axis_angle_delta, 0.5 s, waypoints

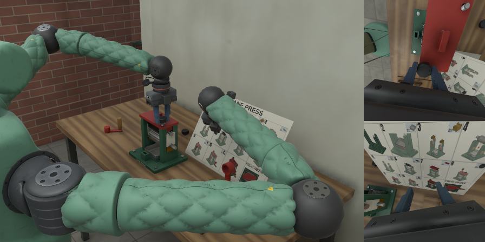R 736 -292 204, 57 6 -82, 9 -100 -1, 58. L 682 -43 211, 0 -1 -100, 95 -32 0, 35. Base. Camera -270 -845 784, 73 54 -42, 60 -80 0

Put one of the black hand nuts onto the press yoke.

right position: 0.0 0.0 0.0
left position: 0.0 0.0 -0.3; gripper: 0.0
base: 0.0 0.0 0.0
